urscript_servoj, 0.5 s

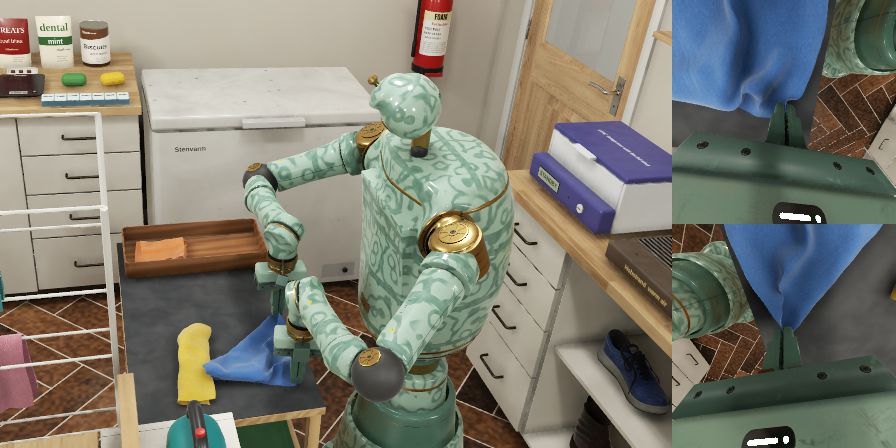R joints 72 23 -85 120 105 -119 44, 350 -49 43, 4 1 -100, 100 1 4, 2. L joints 74 44 -92 127 95 -102 16, 350 153 14, 3 -1 -100, -98 19 -3, 2. Torso joints 318. Base. Camera 712 1372 1132, -28 -82 -50, -96 28 8
servoj([1.2569, 0.4085, -1.4886, 2.0974, 1.8289, -2.0759, 0.7630]) # right
rq_move(250) # right
servoj([1.2840, 0.7708, -1.6087, 2.2251, 1.6532, -1.7878, 0.2725]) # left
rq_move(251) # left
set_torso([0.318])
set_base([0.000, 0.000, 0.0000])

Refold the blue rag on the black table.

servoj([1.2929, 0.4163, -1.4815, 2.1065, 1.8717, -2.0808, 0.7698]) # right
rq_move(255) # right
servoj([1.3476, 0.7673, -1.6016, 2.2409, 1.7373, -1.8220, 0.3295]) # left
rq_move(255) # left
set_base([0.000, 0.000, 0.0001])
